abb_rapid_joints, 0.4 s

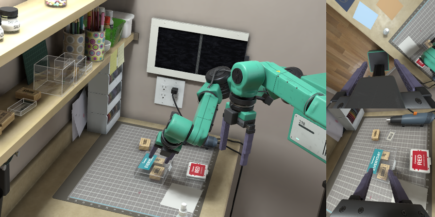R joints 51 69 -74 113 50 -109 -8, 386 -416 90, -16 -58 -80, -80 55 -24, 45. L joints 111 10 -86 100 111 -94 91, 384 -72 288, 0 0 -100, 0 -100 0, 80. Torso joints 775. Camera 1287 887 981, -52 -75 -41, -85 52 10
T_ROB_R: MoveAbsJ [50.8,68.8,-73.5,113.1,50.4,-108.8,-7.7], vmax, fine, tool0;
T_ROB_R: g_MoveTo 44.7;
T_ROB_L: MoveAbsJ [110.6,10.0,-85.9,99.7,111.3,-94.0,91.2], vmax, fine, tool0;
T_ROB_L: g_MoveTo 80.0;
Set_torso [775.4];

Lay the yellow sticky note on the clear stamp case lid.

T_ROB_R: MoveAbsJ [66.3,60.9,-86.7,93.4,45.7,-115.3,-24.9], vmax, fine, tool0;
T_ROB_L: MoveAbsJ [110.6,10.1,-85.9,99.8,111.3,-93.9,91.3], vmax, fine, tool0;
